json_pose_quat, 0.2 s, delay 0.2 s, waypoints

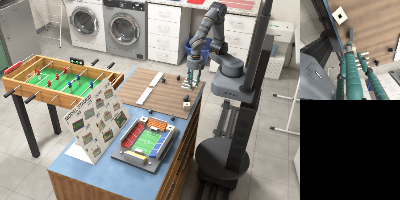R 282 141 119, 0 0 -100, 87 49 0, 49. Base. Camera -78 1717 1173, 31 -74 -60, -92 -39 1
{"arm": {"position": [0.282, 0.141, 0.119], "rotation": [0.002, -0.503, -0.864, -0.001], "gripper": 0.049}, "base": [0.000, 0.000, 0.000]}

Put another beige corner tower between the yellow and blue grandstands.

{"arm": {"position": [0.282, 0.142, 0.119], "rotation": [-0.001, -0.504, -0.864, 0.003], "gripper": 0.040}, "base": [0.000, 0.003, 0.000]}
